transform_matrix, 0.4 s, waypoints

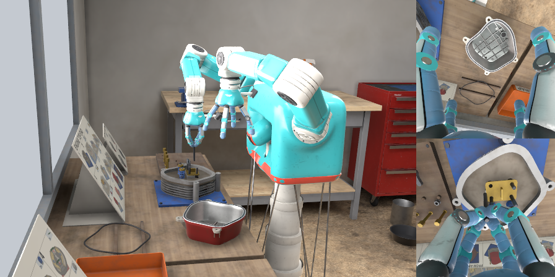R 355 -73 1007, -1 -2 -100, 78 62 -2, 1, tips 0 -6 124, 8 0 123, 0 9 124, -7 0 123. L 299 241 1140, -1 1 -100, -90 43 1, 126, tips 0 73 123, 73 0 123, 0 -73 123, -73 0 123. Base. Camera 601 1528 1469, -18 -95 -26, -98 17 3
right matrix: -0.623 0.782 -0.013 0.355 0.782 0.623 -0.016 -0.073 -0.004 -0.020 -1.000 1.007; gripper: 0.001; thumb: 0.000 -0.006 0.124; index: 0.008 0.000 0.123; middle: 0.000 0.009 0.124; ring: -0.007 0.000 0.123
left matrix: -0.429 -0.903 -0.006 0.299 -0.903 0.429 0.006 0.241 -0.002 0.008 -1.000 1.140; gripper: 0.126; thumb: 0.000 0.073 0.123; index: 0.073 0.000 0.123; middle: 0.000 -0.073 0.123; ring: -0.073 0.000 0.123
base: 0.000 0.000 0.000

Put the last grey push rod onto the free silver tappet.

right matrix: -0.624 0.782 -0.013 0.352 0.782 0.624 -0.010 -0.064 0.000 -0.017 -1.000 1.002; gripper: 0.000; thumb: 0.000 0.007 0.116; index: -0.008 0.000 0.113; middle: 0.000 -0.011 0.112; ring: 0.008 0.000 0.112
left matrix: -0.416 -0.909 -0.006 0.299 -0.909 0.416 0.008 0.240 -0.005 0.009 -1.000 1.140
base: 0.000 0.000 0.001
